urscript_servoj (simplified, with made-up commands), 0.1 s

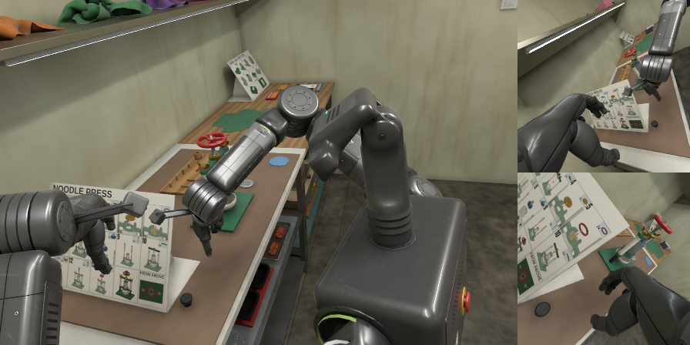R joints 131 8 -113 100 90 -91 127, 495 -31 160, 1 -1 -100, 73 -68 1, 44, tips 15 17 124, 23 76 125, 7 76 125, -10 40 67, -21 39 59. L joints 127 69 -72 109 111 -74 7, 440 236 384, 22 -20 -96, -71 64 -30, 66, tips 15 -6 124, 24 -87 125, 7 -88 125, -10 -41 66, -21 -39 60. Torso joints 189. Base. Camera -38 466 736, 50 -72 -48, -85 -52 -10
right: servoj([2.2951, 0.1387, -1.9759, 1.7382, 1.5633, -1.5959, 2.2243])
right: rq_move(138)
right: set_thumb([0.015, 0.017, 0.124])
right: set_index([0.023, 0.076, 0.125])
right: set_middle([0.007, 0.076, 0.125])
right: set_ring([-0.010, 0.040, 0.067])
right: set_little([-0.021, 0.039, 0.059])
left: servoj([2.2179, 1.2051, -1.2523, 1.8942, 1.9361, -1.2831, 0.1295])
left: rq_move(79)
left: set_thumb([0.015, -0.006, 0.124])
left: set_index([0.024, -0.087, 0.125])
left: set_middle([0.007, -0.088, 0.125])
left: set_ring([-0.010, -0.041, 0.066])
left: set_little([-0.021, -0.039, 0.060])
set_torso([0.189])
set_base([0.000, 0.000, 0.0000])

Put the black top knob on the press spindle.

right: servoj([2.2054, 0.0250, -2.0061, 1.6016, 1.6009, -1.6356, 2.3700])
right: rq_move(139)
right: set_middle([0.007, 0.077, 0.125])
right: set_ring([-0.010, 0.040, 0.066])
left: servoj([2.2163, 1.2053, -1.2528, 1.8951, 1.9359, -1.2813, 0.1297])
